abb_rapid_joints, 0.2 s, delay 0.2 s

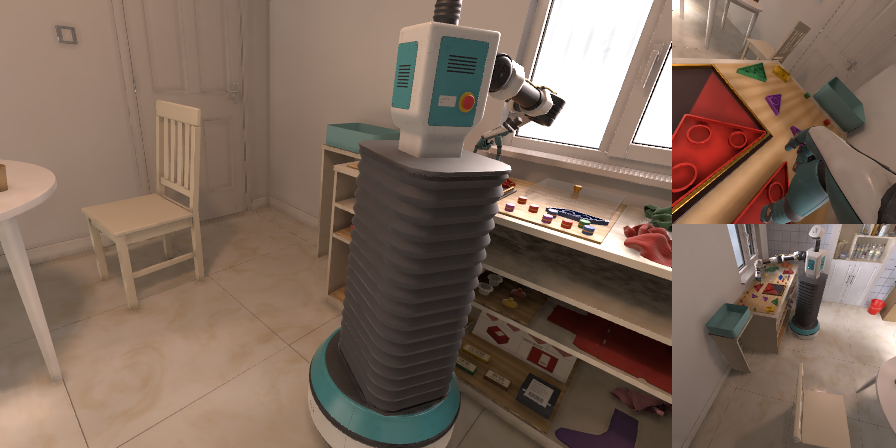R joints 11 72 65 105 -77 -71, 379 -612 922, 1 1 -100, 73 68 2, 57, tips 15 -2 124, 15 96 125, 6 44 74, -10 40 66, -21 39 60. Torso joints 360. Base. Camera -837 589 1215, 85 -35 -40, -35 -93 7
MoveAbsJ [11.2,72.4,64.9,105.3,-77.1,-70.6], vmax, fine, tool0;
g_MoveTo 57.1;
Set_thumb [15.1,-2.5,124.4];
Set_index [15.1,95.5,125.1];
Set_middle [6.3,43.7,74.2];
Set_ring [-9.8,39.9,66.3];
Set_little [-21.1,39.0,59.8];
Set_torso [360.1];
Set_base [0.0,0.0,0.0];

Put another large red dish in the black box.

MoveAbsJ [9.7,73.4,64.2,106.5,-74.4,-68.7], vmax, fine, tool0;
g_MoveTo 56.9;
Set_thumb [15.3,-3.1,124.4];
Set_index [15.1,95.6,125.0];
Set_middle [6.3,43.8,73.5];
Set_ring [-9.8,39.9,66.2];
Set_little [-20.9,38.9,59.8];
Set_base [0.2,0.1,0.0];
